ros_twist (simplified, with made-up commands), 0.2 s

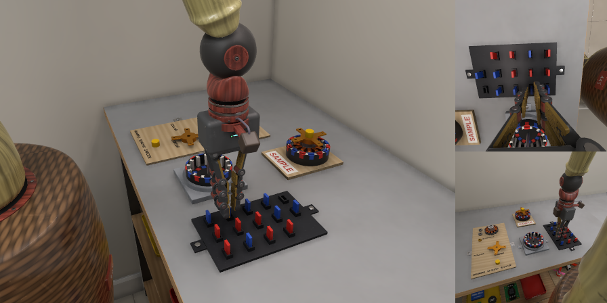R 420 59 41, 0 0 -100, -97 -26 0, 14. Camera 335 -479 471, 13 85 -51, 99 -16 -1

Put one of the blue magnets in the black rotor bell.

twist: {linear: {x: -0.005, y: -0.003, z: -0.003}, angular: {x: 0.00, y: 0.00, z: 0.00}}
gripper: {position: 0.000}
